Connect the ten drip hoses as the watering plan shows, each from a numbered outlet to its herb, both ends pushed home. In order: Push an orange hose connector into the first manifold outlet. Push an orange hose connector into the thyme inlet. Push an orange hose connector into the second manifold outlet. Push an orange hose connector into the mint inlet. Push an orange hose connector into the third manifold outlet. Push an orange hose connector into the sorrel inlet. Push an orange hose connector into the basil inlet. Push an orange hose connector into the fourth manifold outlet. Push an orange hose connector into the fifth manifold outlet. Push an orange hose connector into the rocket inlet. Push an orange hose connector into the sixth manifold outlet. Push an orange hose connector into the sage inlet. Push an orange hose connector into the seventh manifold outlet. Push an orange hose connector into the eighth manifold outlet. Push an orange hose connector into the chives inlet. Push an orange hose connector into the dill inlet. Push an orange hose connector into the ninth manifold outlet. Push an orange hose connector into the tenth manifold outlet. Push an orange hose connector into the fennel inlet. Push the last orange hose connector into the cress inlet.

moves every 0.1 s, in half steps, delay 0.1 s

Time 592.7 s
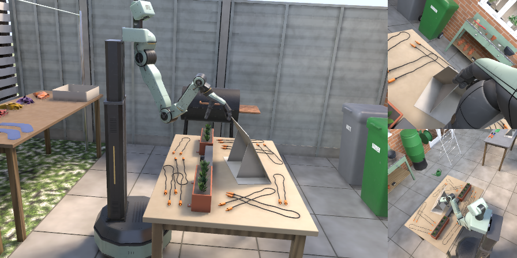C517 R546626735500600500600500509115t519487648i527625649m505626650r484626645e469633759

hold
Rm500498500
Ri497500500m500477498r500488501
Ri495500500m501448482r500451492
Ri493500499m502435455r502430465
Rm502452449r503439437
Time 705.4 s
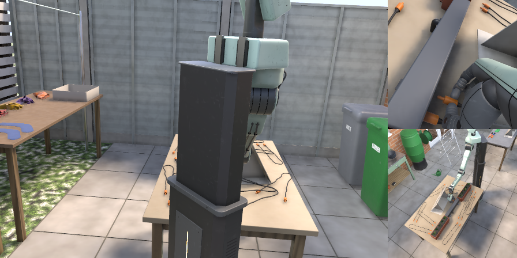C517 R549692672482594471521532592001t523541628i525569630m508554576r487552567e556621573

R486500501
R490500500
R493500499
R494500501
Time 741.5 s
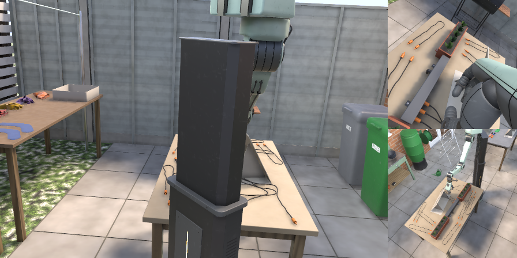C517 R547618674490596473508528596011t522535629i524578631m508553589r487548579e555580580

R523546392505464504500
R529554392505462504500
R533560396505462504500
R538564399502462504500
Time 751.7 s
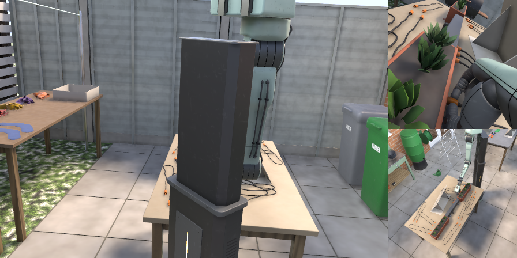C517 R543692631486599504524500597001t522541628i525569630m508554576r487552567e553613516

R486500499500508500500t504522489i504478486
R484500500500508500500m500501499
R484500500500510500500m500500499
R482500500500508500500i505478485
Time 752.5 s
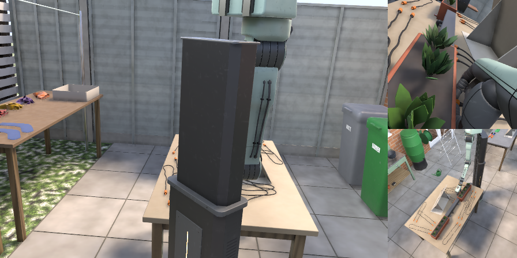C517 R540693631485599505535500594000t518543627i524569630m508554576r487552568e553613516

hold
hold
R497502500t506516492i504482490
R507500501500500497500t502506497i501493497
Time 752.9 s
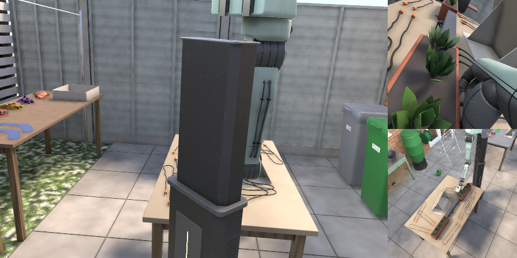C517 R539692631485599505535500594000t518543627i524569630m508554576r487552567e552613516

R507500501t499500500i500500501
R506500499i500501500
R507500498t500500499
R507498498t500500499i500501499
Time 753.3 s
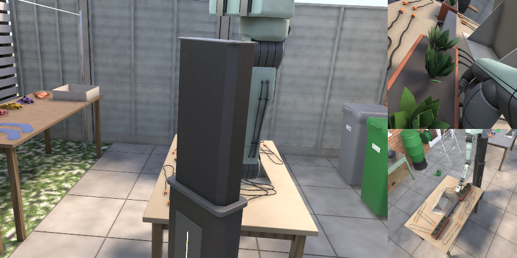C517 R539692631486599505534500594002t518541628i524570631m508554576r487552567e553613516

R506486499t500498499i500502499
R503474500t501493501i499508499m500499504r500499504
R503460500t503493501m500499507r500498506
R510450498t503496501m500500507r500499507
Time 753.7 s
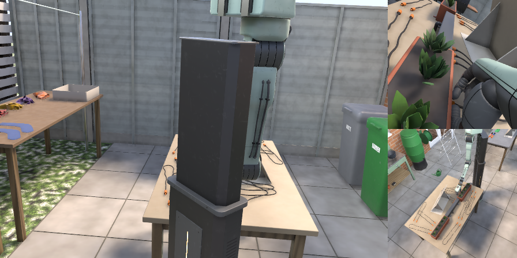C517 R541689631486599505535500594005t518539627i524573630m508554576r487551568e553613515

R535462485t503499501m500500507r500499507
R562482468499498502500m499500507r500499506
R583496454r500499505
R597498445497498500500t501500500r500499503
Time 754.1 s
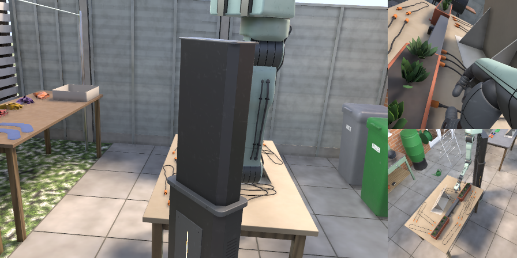C517 R548681628486599505534500594012t521535629i523579630m508553586r487549577e554614510

R601498443m500500502
R601498443
R596496442500500500500
R593494439
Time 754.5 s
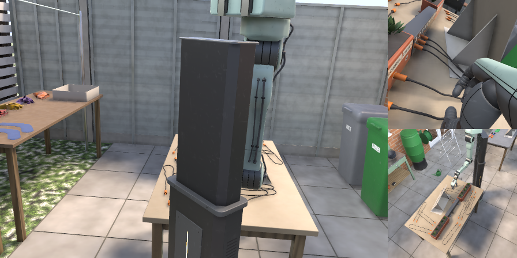C517 R570681615485599504533501594012t522535629i523579630m508553589r487548580e553614500

R590492440498498499500
R587492437
R583490436
R578488432498500499500
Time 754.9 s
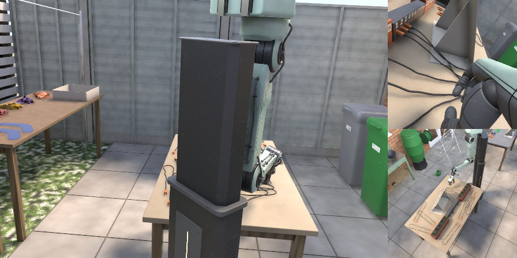C517 R590679601484599504532501595012t522535629i523579630m508553590r487548580e549614496

R576486428498498499500
R572486424498498499500
R567486421
R563486417
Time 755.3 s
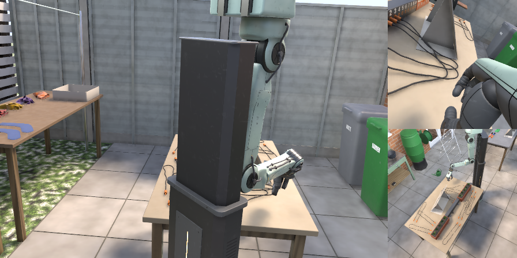C517 R607676585484599505531500595012t522535629i523579630m508553590r487548580e546613497

R558484413498498499500
R552482408
R544484404
R537486401
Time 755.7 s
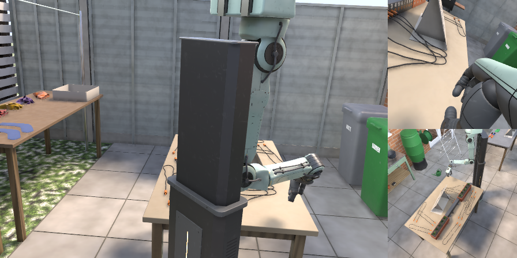C517 R619672566485599506530499595012t522535629i523579630m508553590r487548580e544613500

R531486396497498500500
R523488392
R519492391
R514494400
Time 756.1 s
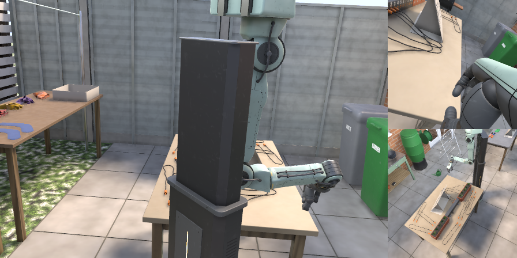C517 R626669543486599506529498596012t522535629i523579630m508553590r487548580e544614503

R510496415494498501500
R511498436
R513500456
R509500476
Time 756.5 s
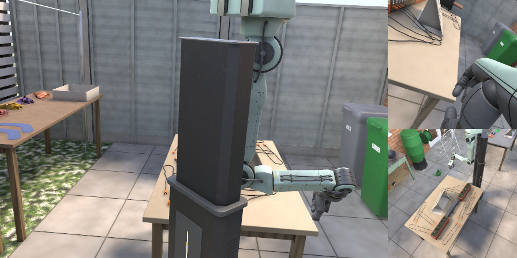C517 R628667524487599506529498596012t522535629i523579630m508553590r487548580e548614505

hold
hold
R500500500
B500500501
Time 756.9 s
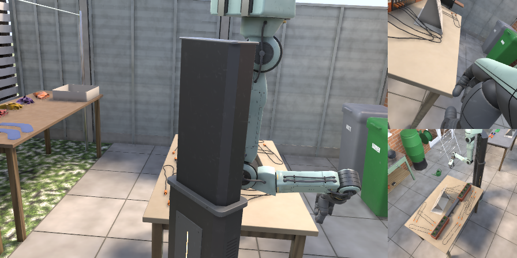C517 R629667521486599504529500596012t522535629i523579630m508553590r487548580e550614505

B499500504
B497500508
B496500513
B496500516
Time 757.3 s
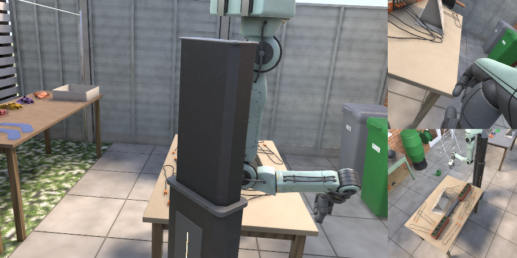C517 R629667522485599504527500596012t522535629i523579630m508553590r487548580e549614504

B495500520
B493500523
B492500527
B491500530
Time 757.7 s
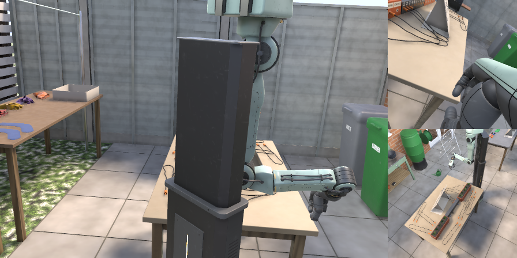C517 R625667526485599503522500598012t522535629i523579630m508553590r487548580e547614504

R497500500 B490500534
R499500501 B489500537
B488500541
B487499544
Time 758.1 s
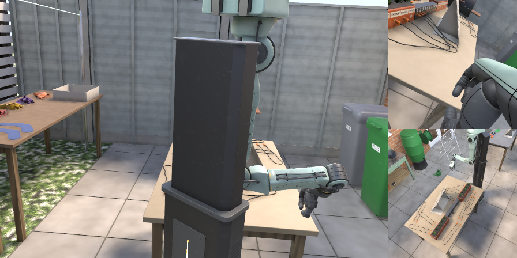C517 R617667531485599501511500599012t522535629i523579630m508553590r487548580e542614501

B487499547
B486499549
B485499552
B484499554
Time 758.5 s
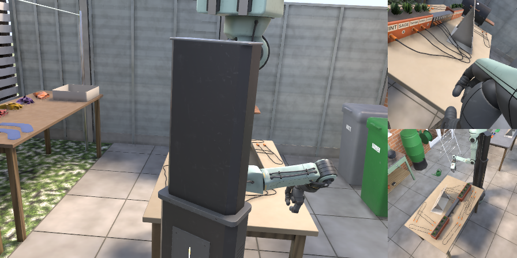C517 R606667538485599499497500600012t522535629i523579630m508553590r487548580e536614498

B484499556
B483499559
B482499562
B482499563
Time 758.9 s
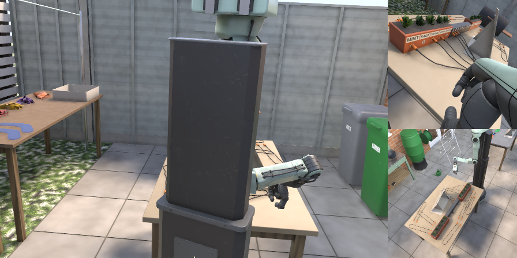C517 R592667545485599496479500598012t522535629i523579630m508553590r487548580e530614492

B481499565
B481499566
B481499567
R500500500 B480498569
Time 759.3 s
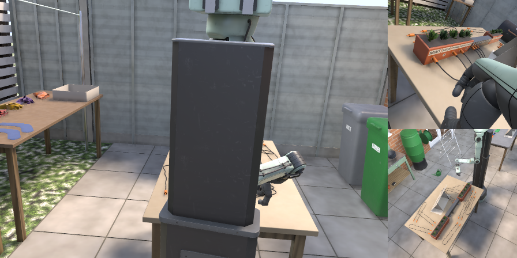C517 R574667548487599494460501592012t522535629i523579630m508553590r487548580e524614484

B480498570
B480498569
B480498569
R500500500 B480498570
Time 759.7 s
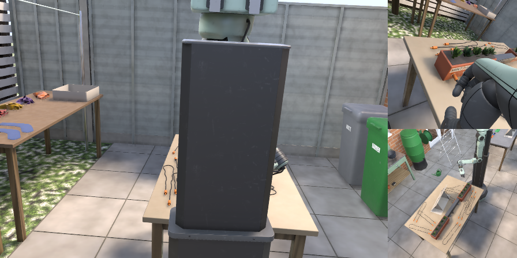C517 R554667548488599491441501581012t522535629i523579630m508553590r487548580e519614475

B480498570
B479498569
B480498569
B480498568
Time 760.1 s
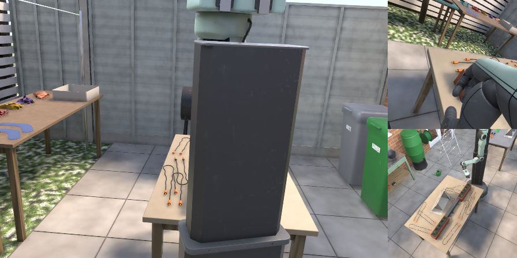C517 R535668544491599488425501566012t522535629i523579630m508553590r487548580e517614464

B480498568
B481498566
B482498564
B482498563
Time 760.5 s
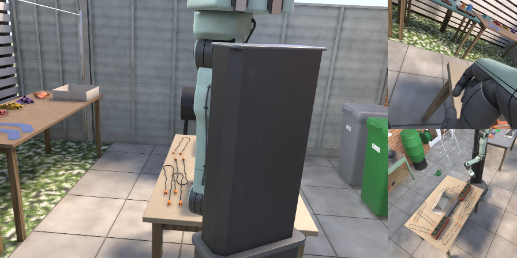C517 R518667535493599487413501549012t522535629i523579630m508553590r487548580e517614454

B482498562
B483498560
B484498558
B484498556
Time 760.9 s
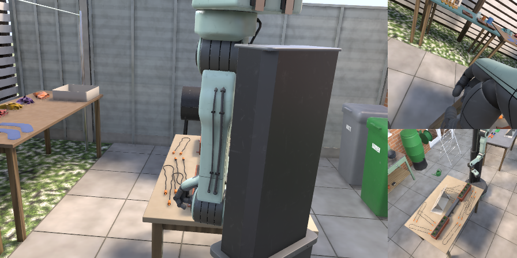C517 R504667525496599486405501531012t522535629i523579630m508553590r487548580e518614445

B485498553
B485498550
B486499547
B487499544
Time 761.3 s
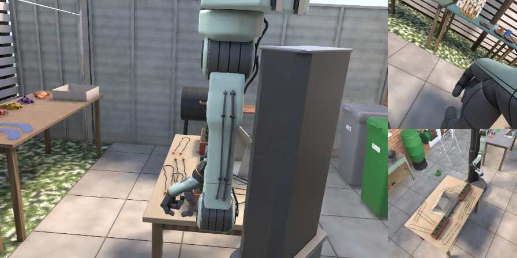C517 R493668513498599485401501514012t522535629i523579630m508553590r487548580e522614437

R501500502 B489499542
B489499539
B490499536
B491499533
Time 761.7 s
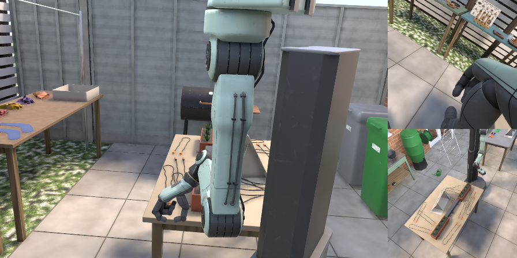C517 R487668504500599485400500501012t522535629i523579630m508553590r487548580e525614432

B492499530
B493499527
B494499523
B495499519
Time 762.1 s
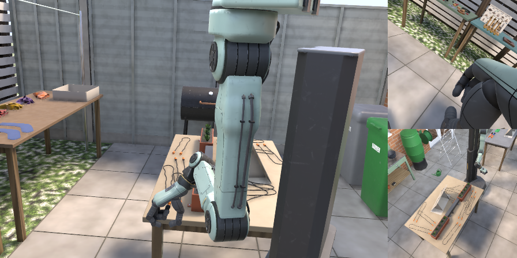C517 R483667496502599485400500492012t522535629i523579630m508553590r487548580e528614428

B496499515
B497499512
B498499509
R501500502
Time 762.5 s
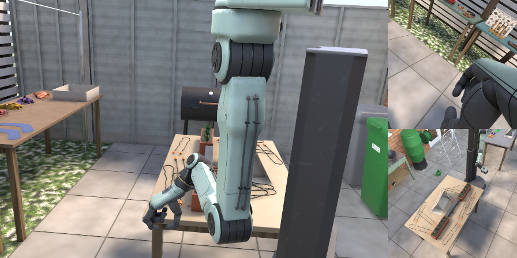C517 R482667492502599485401500487012t522535629i523579630m508553590r487548580e529614426

B503499502
R500500500 B508499502
B514499505
B521499508
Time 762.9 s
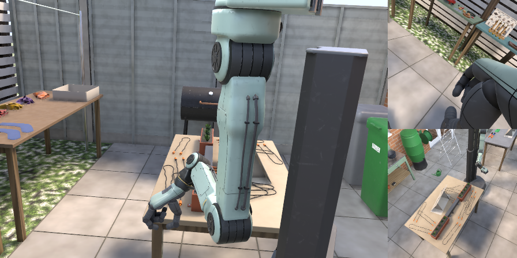C517 R481667493502599485401500487012t522535629i523579630m508553590r487548580e528614427

B527499511
B533500515
B538500516
B543501515
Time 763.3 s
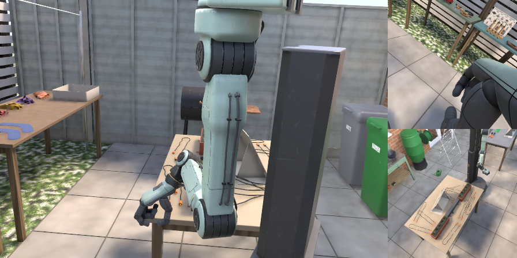C517 R471667499502599485401500487012t522535629i523579630m508553590r487548580e518614432

B547501515
B551501514
B555502514
B558502514
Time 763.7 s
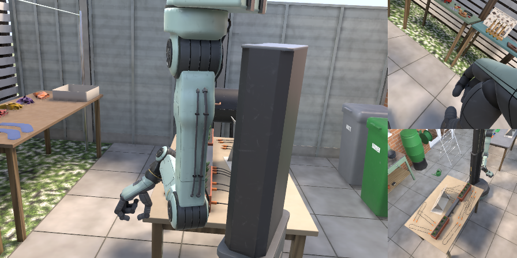C517 R451667507502599485401500486012t522535629i523579630m508553590r487548580e499614441

B561502511
B563502510
B563503509
B563503508
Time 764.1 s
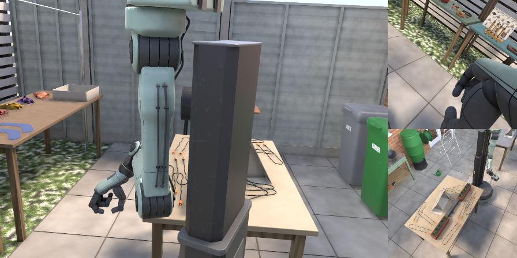C517 R425667516503599485401500483012t522535629i523579630m508553590r487548580e475614452

B563502505
B563502504
B562502505
B559502503
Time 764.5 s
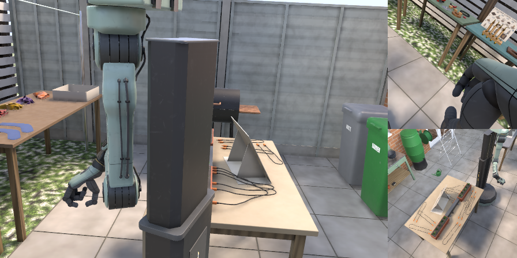C517 R398667526503599485402500480012t522535629i523579630m508553590r487548580e449614463

B556502502
B553501502
B549501501
B544501502
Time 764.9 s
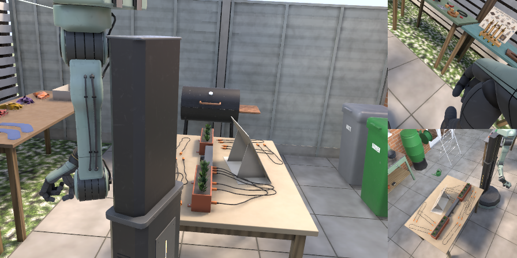C517 R373668534504599485402501478012t522535629i523579630m508553590r487548580e426614472

B539501502
B534501501
B529501500
B523501499
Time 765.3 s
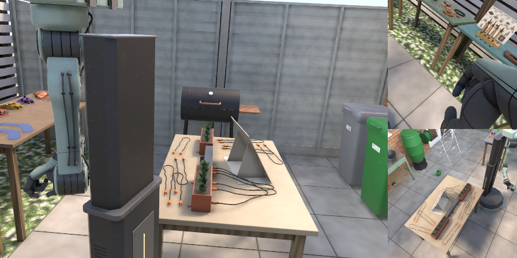C517 R355668540504599485403501477012t522535629i523579630m508553590r487548580e409614479

B516501499
B510501499
hold
B502501499
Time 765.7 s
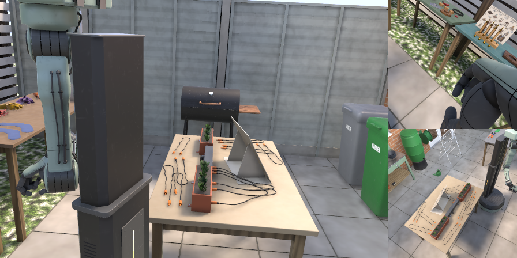C517 R348668543504599485403501477012t522535629i523579630m508553590r487548580e402614482

B504501498
B507501495
B509501490
B512501485
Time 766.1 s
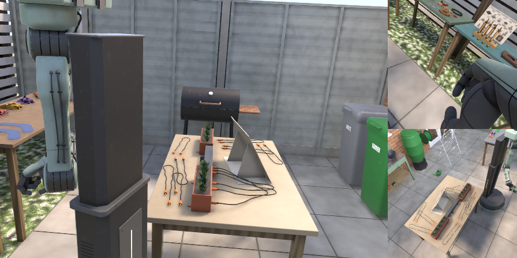C517 R348667544503599486402500478012t522535629i523579630m508553590r487548580e400614482

B515501481
B518500478
B521500474
B523500470
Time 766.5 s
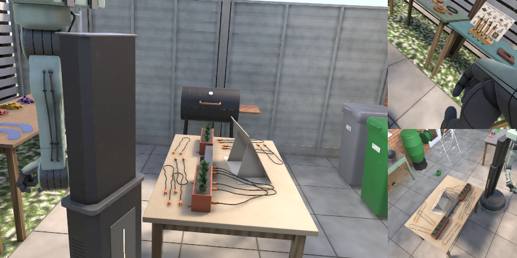C517 R344667549503599485402500482012t522535629i523579630m508553590r487548580e394614486

B526500465
R501500502 B529499462
B531499458
B533498456
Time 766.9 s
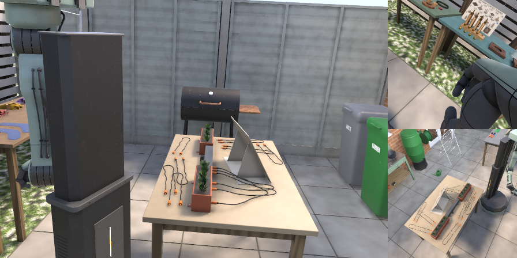C517 R339667560502599485401500490012t522535629i523579630m508553590r487548580e385614492

B536498454
B539498453
B541497452
B543497449
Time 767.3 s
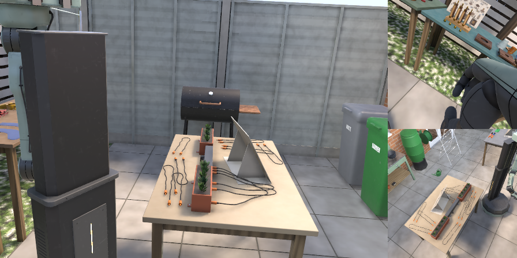C517 R335667575500599485400500502012t522535629i523579630m508553590r487548580e372614502

B546497449
B548496447
B549496446
B551496447
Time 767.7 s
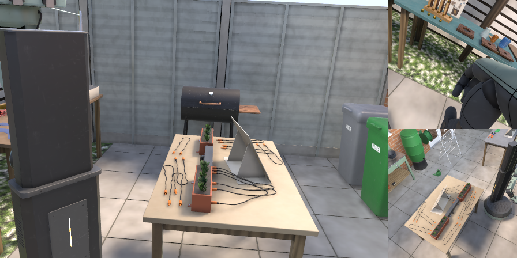C517 R333667595498599485402500517012t522535629i523579630m508553590r487548580e358614518

B553496446
B555496444
B556496443
B558496441
